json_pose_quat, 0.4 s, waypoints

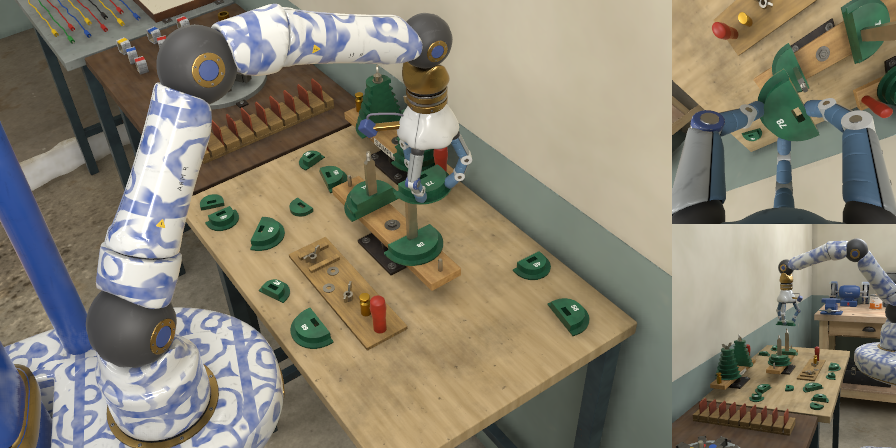R 524 215 216, 0 0 -100, 65 76 0, 48, tips 0 -32 146, 30 17 146, -26 15 146. Base. Camera 242 -750 1040, 10 74 -67, 97 -21 -10
{"arm": {"position": [0.524, 0.215, 0.216], "rotation": [0.001, 0.350, 0.937, 0.000], "gripper": 0.048, "thumb": [0.000, -0.032, 0.146], "index": [0.030, 0.017, 0.146], "middle": [-0.026, 0.015, 0.146]}, "base": [0.000, 0.000, 0.000]}

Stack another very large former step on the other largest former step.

{"arm": {"position": [0.508, 0.229, 0.206], "rotation": [-0.011, 0.343, 0.939, 0.004], "gripper": 0.034, "thumb": [0.000, -0.014, 0.139], "index": [0.005, 0.003, 0.135], "middle": [-0.003, 0.006, 0.136]}}
